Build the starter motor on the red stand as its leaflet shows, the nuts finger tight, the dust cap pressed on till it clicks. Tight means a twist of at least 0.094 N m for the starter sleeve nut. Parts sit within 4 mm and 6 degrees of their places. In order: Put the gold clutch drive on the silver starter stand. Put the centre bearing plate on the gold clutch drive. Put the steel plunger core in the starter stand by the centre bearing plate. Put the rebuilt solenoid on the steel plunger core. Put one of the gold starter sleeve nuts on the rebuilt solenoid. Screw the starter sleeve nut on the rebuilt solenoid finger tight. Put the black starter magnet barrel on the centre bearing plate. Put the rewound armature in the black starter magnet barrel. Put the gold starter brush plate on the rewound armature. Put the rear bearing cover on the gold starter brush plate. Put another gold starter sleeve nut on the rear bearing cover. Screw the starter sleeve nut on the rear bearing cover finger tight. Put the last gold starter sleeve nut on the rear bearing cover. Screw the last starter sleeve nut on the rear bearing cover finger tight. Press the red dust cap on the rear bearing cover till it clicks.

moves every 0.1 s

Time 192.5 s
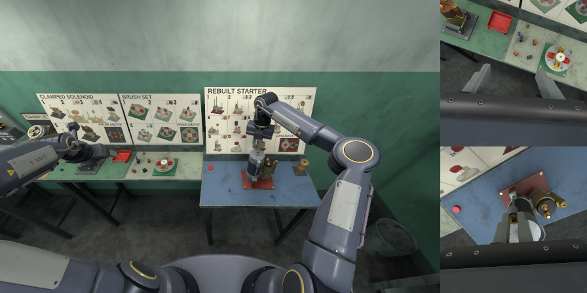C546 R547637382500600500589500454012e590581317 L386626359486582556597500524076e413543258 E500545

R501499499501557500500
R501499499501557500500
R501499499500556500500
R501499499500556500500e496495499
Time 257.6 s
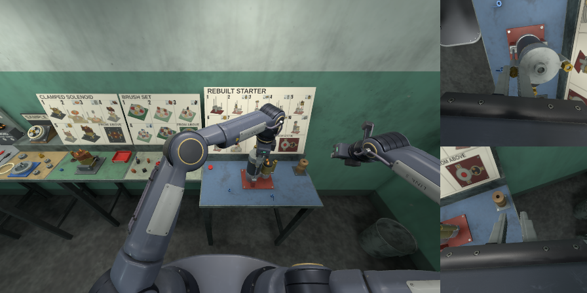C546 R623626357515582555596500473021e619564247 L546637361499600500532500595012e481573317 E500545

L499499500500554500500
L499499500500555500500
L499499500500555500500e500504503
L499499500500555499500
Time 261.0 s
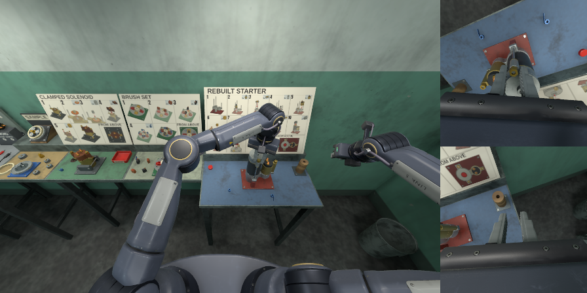C546 R623626356515582555596500473021e619564247 L546637361500600500410500544021e477587326 E500545

hold
L499498498501489500500
L498498498501469500500
L499497499500454500500
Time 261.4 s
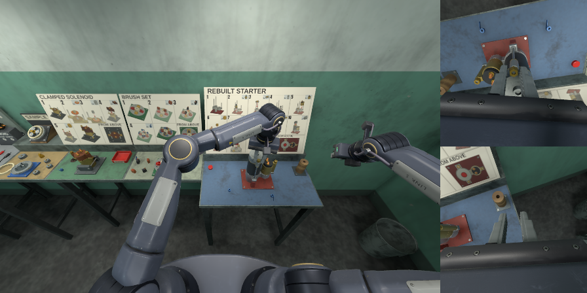C546 R623626356515582555596500473021e619564247 L546637361500600501402499518021e476586326 E500545

L499497499500448500500e504494496
L499498499500449500500
L499498498500448499500
L499498499501448499500
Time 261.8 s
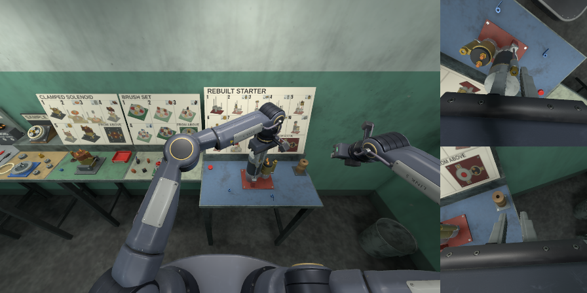C546 R623626356515582555596500473021e619564247 L546636361500600500415500447021e477584324 E500545

L499497499501448500500
L499497499500448500500
L499497499500448500500
L498498499500448500500
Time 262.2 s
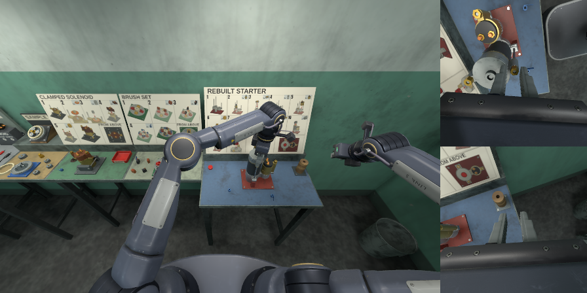C546 R623626356515582555596500473021e619564247 L546636361499600500465500406021e478582323 E500545

L499498499501448499500
L499498499501459499500
L499498498500479500500
L499498498500494500500
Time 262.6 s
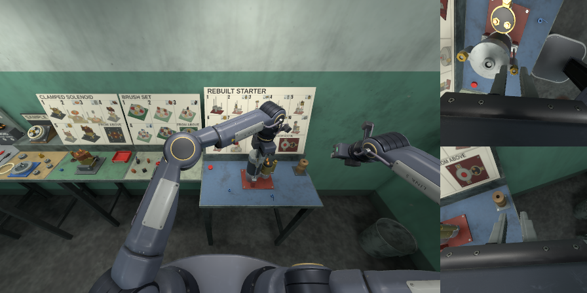C546 R623626356515582555596500473021e619564247 L546635361499600500519500402021e478581322 E500545

L499499499
hold
L497494500
L495485501
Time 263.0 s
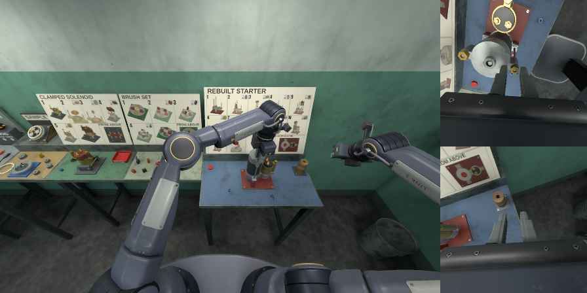C546 R623626356515582555596500473021e619564247 L546634361500600500520501402021e478580322 E500545

L485485505501498497529
L468497512502494493500e460489506
L455511519502490490500e441491507
L452520521503488488500
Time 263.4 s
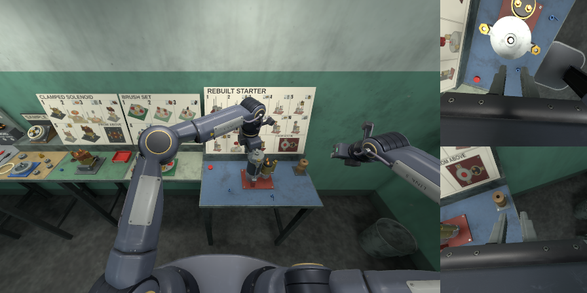C546 R623626356515582555596500473021e619564247 L533634367509600503529500404031e464576324 E500545

L456525520504488487500
L456529520505488487500
L458530519506488487500
L457530520506487488500
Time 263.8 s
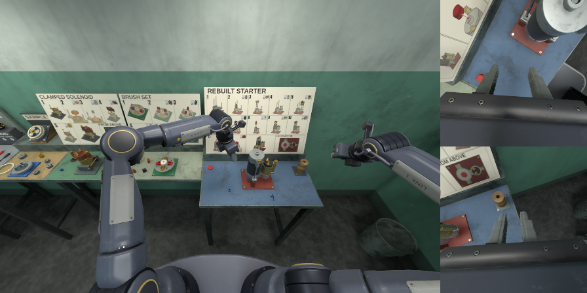C546 R623626356515582555596500473021e619564247 L516646376526596514546501411050e440577324 E500545

L457531520507487488500
L459532520507487488500
L460533519508488489500
L460536519508488489500
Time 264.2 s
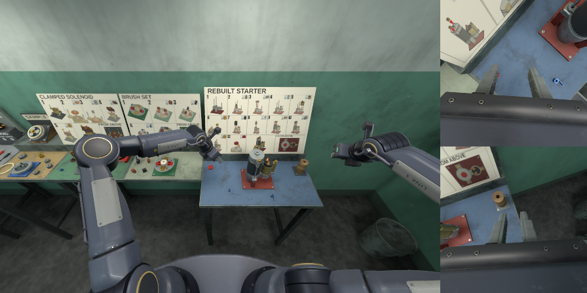C546 R623626356515582555596500473021e619564247 L501658384536589527559500420050e422582321 E500545

L465537516508489490500
L471539513506491493500
L480535509505494495500
L491526504
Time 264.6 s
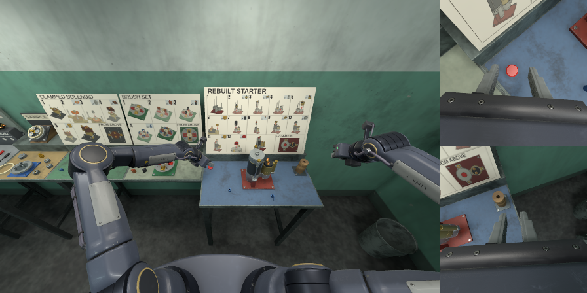C546 R623626356515582555596500473021e619564247 L489675390542582540569500428050e414589320 E500545

L497515500
hold
hold
hold
L503505503
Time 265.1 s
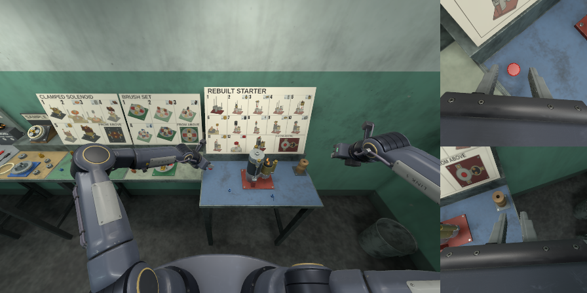C546 R623626356515582555596500473021e619564247 L489677390542582540569500428050e414590321 E500545

L507511506
L508517506499500501500
L506519504
L503515502500499500500
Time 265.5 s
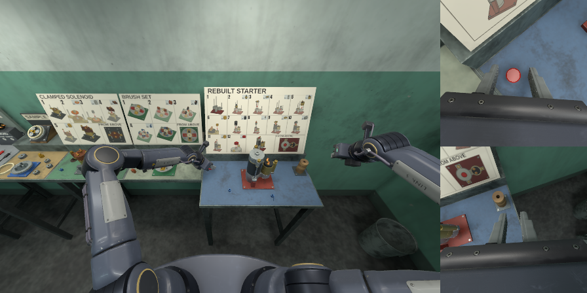C546 R623626356515582555596500473021e619564247 L492684393541582539569500428050e418595325 E500545

L500509500
hold
L499500499
hold
L500500499500500500460
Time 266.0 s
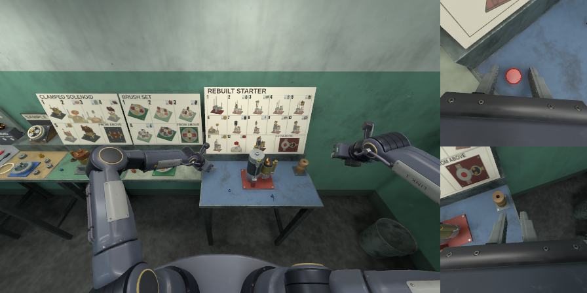C546 R623626356515582555596500473021e619564247 L492686393541582540570500429050e419596325 E500545

L500499499500500500460
L500499499500500500460
hold
L499499499500500500460
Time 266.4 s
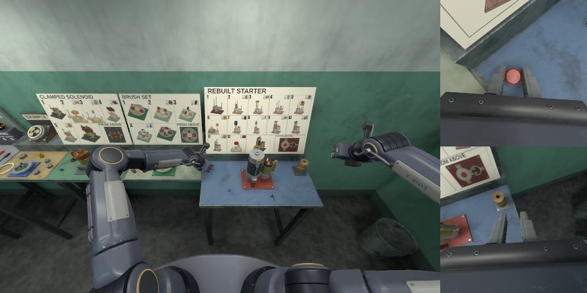C546 R623626356515582555596500473021e619564247 L492686393541582540570500429026e419596325 E500545

hold
hold
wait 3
L500494499
L500487499
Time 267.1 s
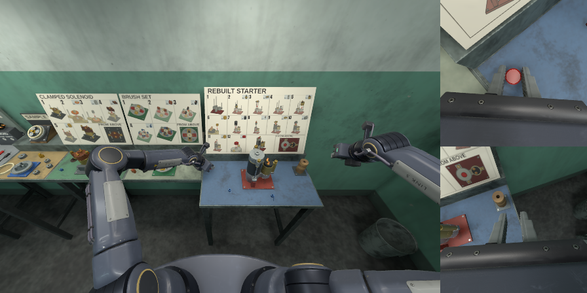C546 R623626356515582555596500473021e619564247 L492686393541582540570500429026e419596325 E500545

L500475499
L501465498
L508457495
L517454491
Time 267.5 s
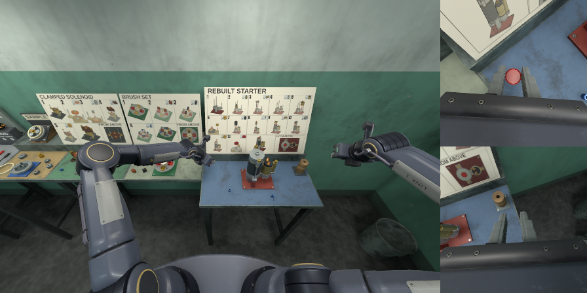C546 R623626356515582555596500473021e619564247 L495671392541582540570500429026e418589322 E500545

L525453489
L528456487
L531457486
L532459485
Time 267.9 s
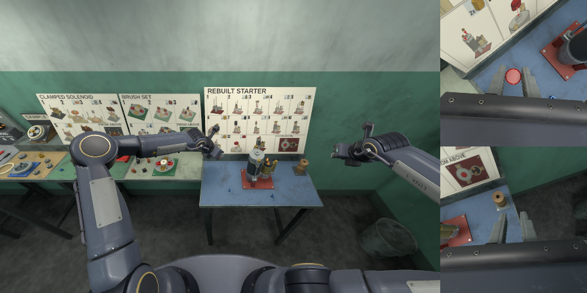C546 R623626356515582555596500473021e619564247 L506653387541582540570500429026e423578319 E500545

L534459484
L534460483500501500500
L534460483
L534462484
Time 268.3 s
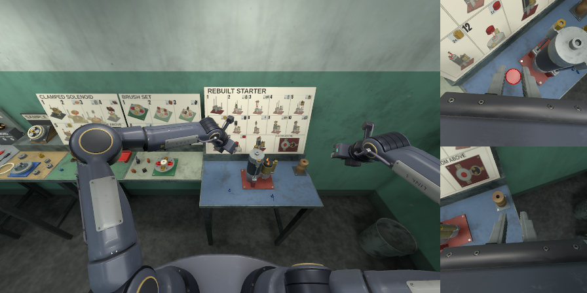C546 R623626356515582555596500473021e619564247 L521636380541582539570500428026e431569317 E500545

L535465484
L536468483
L535477483
L530490485
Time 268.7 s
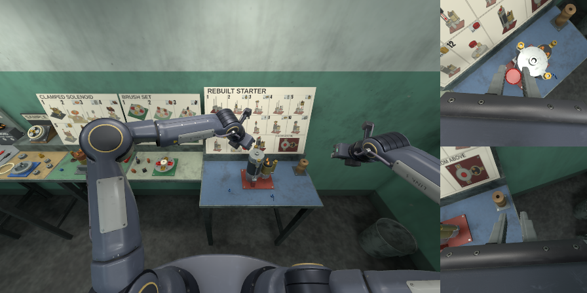C546 R623626356515582555596500473021e619564247 L535626374541582539570500428026e441564316 E500545

L518502491
L506507497
L500506499
hold
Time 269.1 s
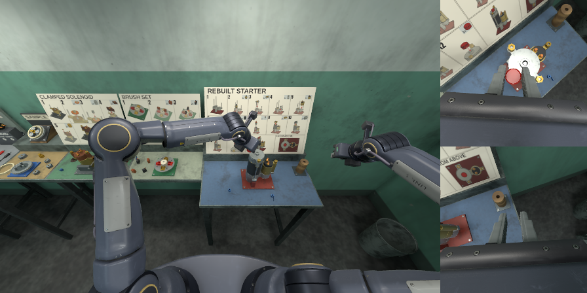C546 R623626356515582555596500473021e619564247 L538628372541582539570500428026e445565316 E500545

hold
hold
L505500500
L511502500
L517504501
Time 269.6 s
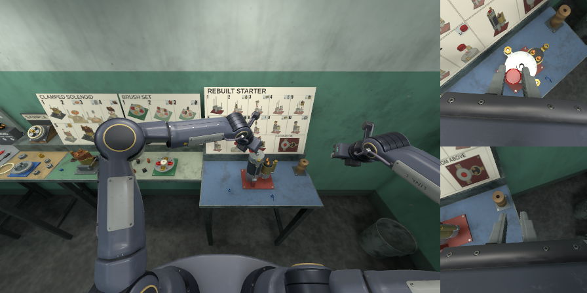C546 R623626356515582555596500473021e619564247 L542629373541582539570500428026e447565317 E500545

L519504502
L516506501
L510507500
L503507500
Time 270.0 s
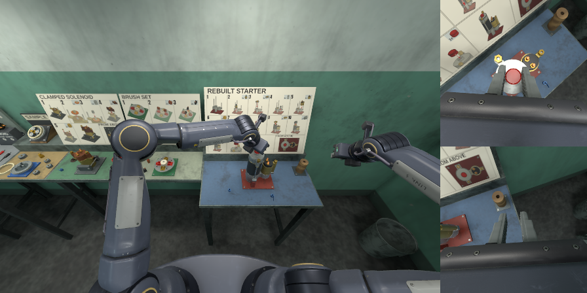C546 R623626356515582555596500473021e619564247 L548632373541582539570500428026e453568319 E500545

L500505500
L499504499
L499505499
L499505499
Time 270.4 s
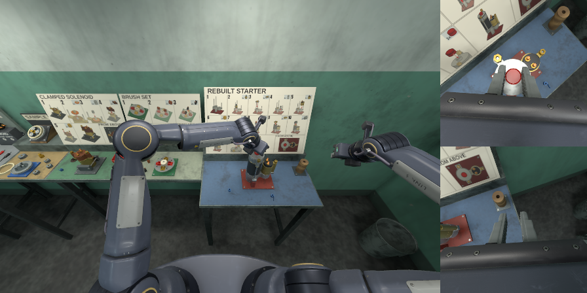C546 R623626356515582555596500473021e619564247 L548634374541582539570500428026e453569320 E500545

L499506499
L499506499
L499507499
L499509499
